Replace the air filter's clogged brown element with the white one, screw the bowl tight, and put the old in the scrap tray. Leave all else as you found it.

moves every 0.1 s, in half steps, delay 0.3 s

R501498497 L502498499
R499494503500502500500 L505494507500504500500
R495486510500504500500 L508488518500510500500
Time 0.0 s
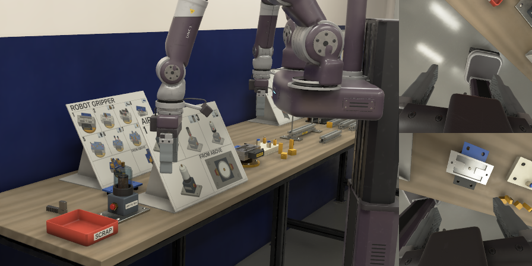C513 R564601790500600501509499600094e571480761 L488600593499600500508500600094e517479598

R494482513500504500500 L513478536500518500500
R493484511500504500500 L517468555500526500500
R496490508 L521462567500532500500
R499494504 L522460571502536499500
L523460572502536499500
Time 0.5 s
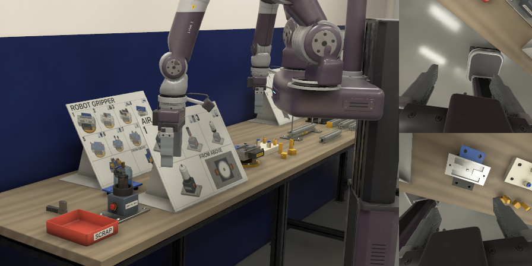C513 R562598792500600501511499599094e570479761 L490596600499600500518501598094e518476601

L522460571502536499500
L522460571502536499500
L522460571502534499500
L522460571502534499500
L521458571502536499500
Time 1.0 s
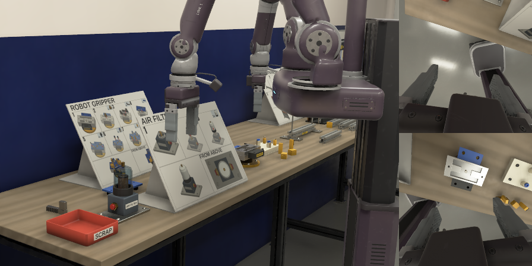C513 R562597793500600501512499599094e570479761 L496586620499600499550501587094e526467614

L521458573501536497500
L523460572501536497500
L520460569504534499500
L518464564504532499500
L516470552502526499500
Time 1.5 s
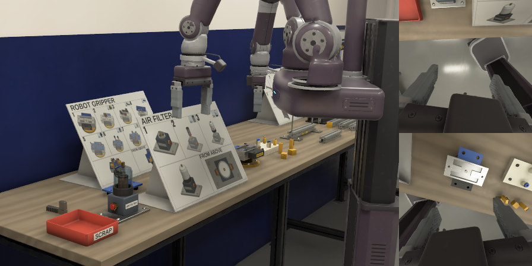C513 R562597793500600501512499599094e570479760 L502574642499600499578501563094e539459625

L513478536502518499500
L507486521502510499500
hold
hold
hold
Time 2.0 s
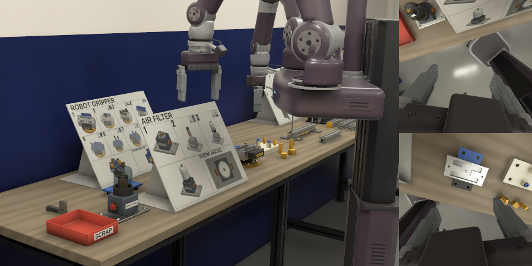C513 R562597793500600501512499599094e570478760 L506567654499600500589501546094e544457629

hold
hold
R503498497 L503498497
hold
hold
hold
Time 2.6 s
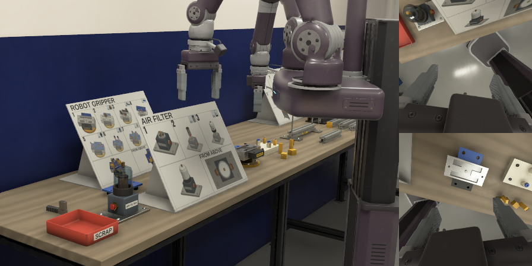C513 R562597793500600501512499599094e570479760 L506567655499600501589500546094e544457629

B504501500
B513503500
L497500497 B526505500
B538507500
R488498496 B549510500
B555511500
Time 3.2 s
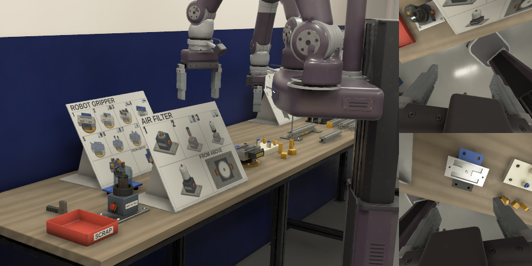C513 R561597793500600501512499599094e568478760 L505566654499600501589501546094e542457629

B558511499
B558511499
B553511500
B547510500
B539508500
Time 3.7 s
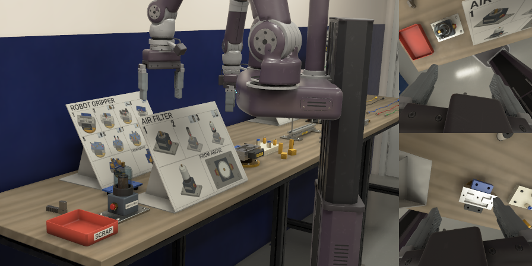C513 R532597789500600501512499599094e541478757 L476567651500600501589500546094e515457626

B528505500
B514503500
hold
hold
hold
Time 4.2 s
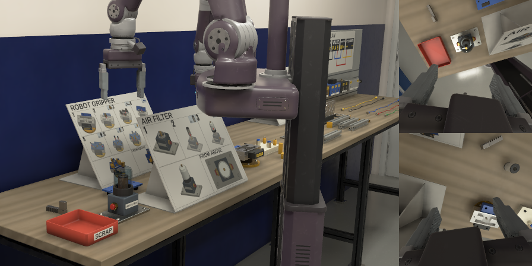C513 R508597787501600501512499599094e518478754 L452567648500600501589500545094e491457623

hold
hold
R497500497 L495502498
R501506497e501508502 L501506497e502508499
R504516499e500520500 L506516498e502520499
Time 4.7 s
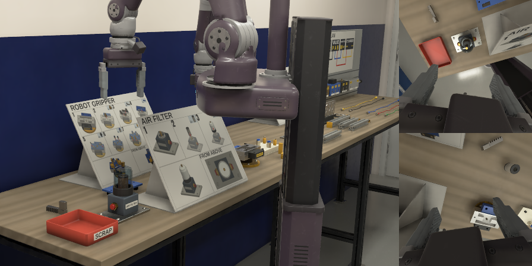C513 R509597787500600501512499599094e516478754 L453566648499600501589500545094e490457623

R504528499e500532500 L506528498e500532500
R503540497e501542502 L501540497e497540503
R501550497e499550504 L499552498e493546505
R499546498e499548504 L499548498e497546503
R499540498e501544502 L501542497e500542500
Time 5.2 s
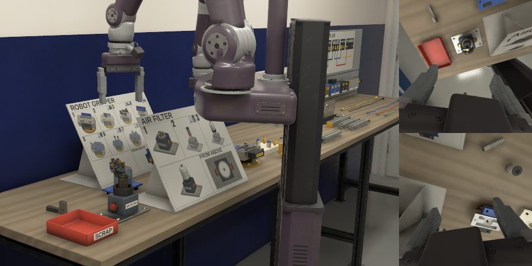C513 R508601787500600501512499599094e516482754 L452571648499600501589500545094e490461623

R501538497e500542500 L503538497e502540499
R502538499e500542500 L503538497e500540500
R502538499e501542502 L501538497e500540500
R501538497e501542502 L501540497e500542500
R501540497e501542502 L501542497e500542500
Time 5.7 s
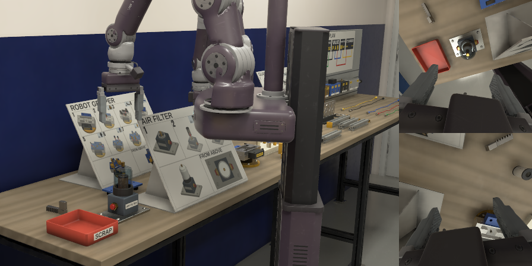C513 R508615787500600501512499599094e516497755 L452585648499600501589500545094e489475624

R501540497e500542500 L501540497e500542500
R501538497e500542500 L501538497e502542499
R501538497e500542500 L501540497e500542500
R501538497e500542500 L501540497e501540502
R502534499e501538497 L502534499e502538499
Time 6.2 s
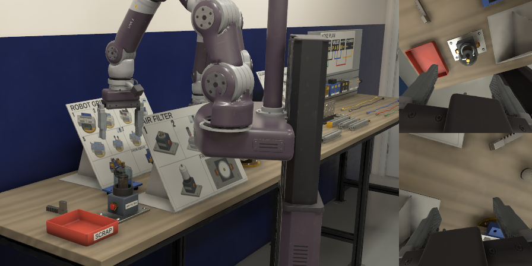C513 R508626787500600501512499599094e516506755 L452595648499600501589500545094e489484624

R502526499e502532495 L502524499e508534497
R501512497 L501512497e505520496
hold
R501498497
hold
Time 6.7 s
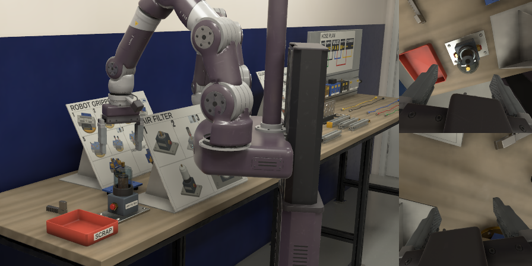C513 R508636787500600501512499599094e516517754 L452605648499600501589500545094e490496623

hold
L503498497
L514488485
L524476472
L532456463
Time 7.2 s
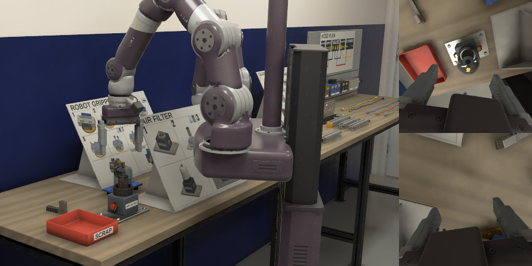C513 R508636787500600501512499599094e516517754 L452605648499600501589500545094e490496623

L532442465
L517440488
L494450513
L475478532
L469512538
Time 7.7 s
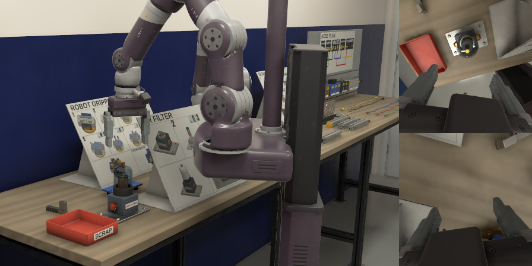C513 R508636786500600501512499599094e516517754 L458597642499600501589500545094e500490616

L472548529
L479570514
L492564501
L500546494
L502524495
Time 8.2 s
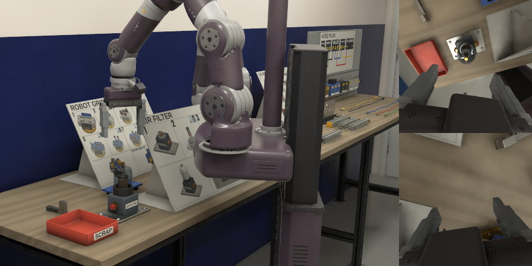C513 R508636787500600501512499599094e516517754 L452597649500600500589500545094e493493622

hold
hold
hold
L503510497500506500495
L506524498500514500485
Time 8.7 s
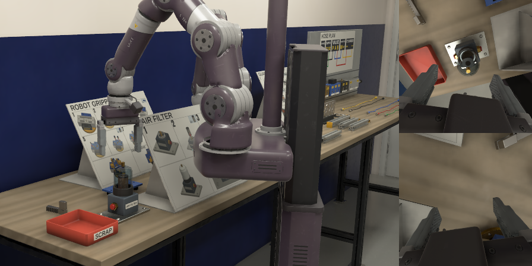C513 R508636787500600501512499599094e516517754 L451606649500600501589500545094e490496623

L508542499500522500500
L510554499500528500493
L509560497502532499500
L507558495503532501495
L503550497501528502500
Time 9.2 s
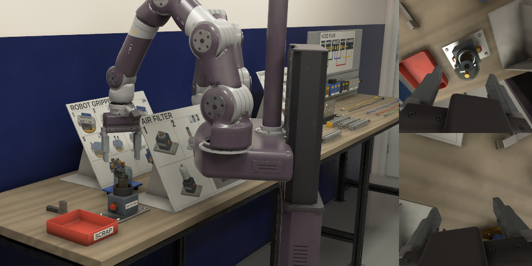C513 R508636787500600501512499599094e516517754 L453614649500600500595500531072e486500627

L501540497500522500495
L502530499500516500500
L501524497501516502500
L501512497503542501500
L501502497502570499500
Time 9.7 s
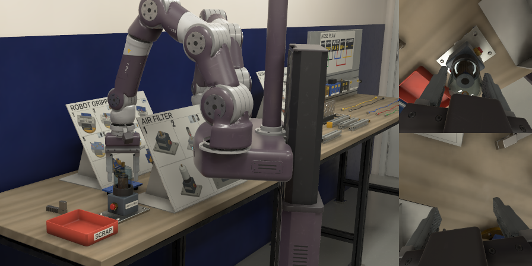C513 R508636787500600501512499599094e516517754 L453627649500600501600500509062e480507630

L501498497500576500500
L502498499500566500500
L502500499500538500500
hold
hold
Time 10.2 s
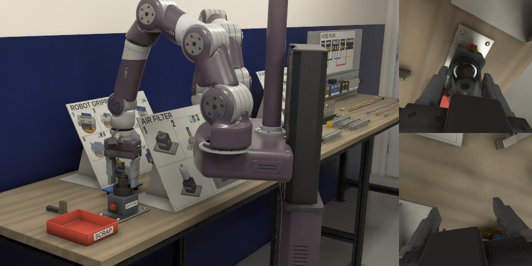C513 R508636787500600501512499599094e516517754 L453629649500600501591500459062e478509631

L501498497
L501498497500492500460
L501498497501454502460
L501498497501412502460
L501498497501392502490
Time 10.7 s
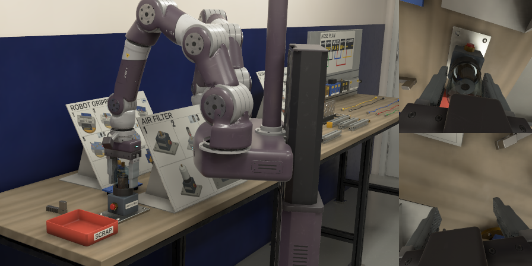C513 R508636787500600501512499599094e516517754 L453629649501600500587500450062e478510632

L501498496501390502490
L501498496499390503490
L501498496498388501500
L501498496498390501500
L501498496498392501500
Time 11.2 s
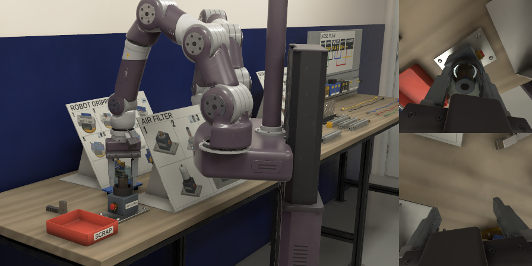C513 R508636787500600501512499599094e516517754 L453629649500600501591500542053e478509631

L501498496498390501500
L501498496496390501500
L501498496496390501500
L501498496496396501500
L501498497496410499500
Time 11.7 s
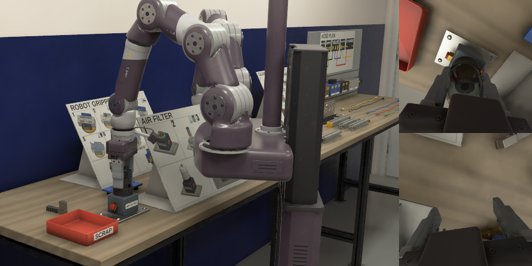C513 R508636787500600501512499599094e516517754 L453629649499600501520499598053e479509631

L501498497497430499510
L501498497497462499509
hold
hold
L503500497498500501500
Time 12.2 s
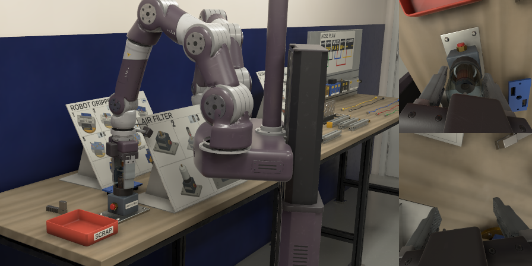C513 R508636786500600501512499599094e516517754 L453629649499600501442499581063e479509631

hold
L501498497
hold
hold
R495496493500500500472 L501498497502546499500
